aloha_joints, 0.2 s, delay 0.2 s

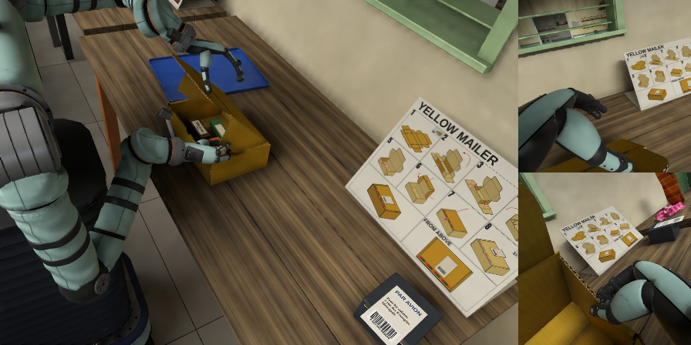R joints 10 15 -38 129 -22 -86 155, 467 -115 125, 84 43 -32, 46 -89 0, 0, tips 13 32 105, 18 45 106, 3 44 105. L joints 85 40 -60 121 66 -92 141, 485 -58 265, 14 -58 -80, -99 -9 -11, 69, tips 12 1 105, 18 -80 105, 4 -81 105. Torso joints 220. Base. Camera 122 -766 776, 41 58 -70, 87 -47 12
[1.478, 0.700, -1.051, 2.107, 1.148, -1.611, 2.460, 0.86, 0.012, 0.001, 0.105, 0.018, -0.080, 0.105, 0.004, -0.081, 0.105, 0.169, 0.258, -0.655, 2.244, -0.390, -1.498, 2.713, 0.00, 0.013, 0.032, 0.105, 0.018, 0.045, 0.106, 0.003, 0.044, 0.105, 0.220, 0.000, 0.000, 0.000]

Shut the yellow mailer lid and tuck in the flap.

[1.478, 0.699, -1.052, 2.108, 1.147, -1.612, 2.462, 0.86, 0.012, 0.002, 0.105, 0.018, -0.080, 0.105, 0.004, -0.081, 0.105, 0.130, 0.496, -0.568, 2.374, -0.073, -1.271, 2.485, 0.06, 0.013, 0.029, 0.104, 0.018, 0.047, 0.105, 0.003, 0.047, 0.104, 0.219, 0.000, 0.000, 0.000]
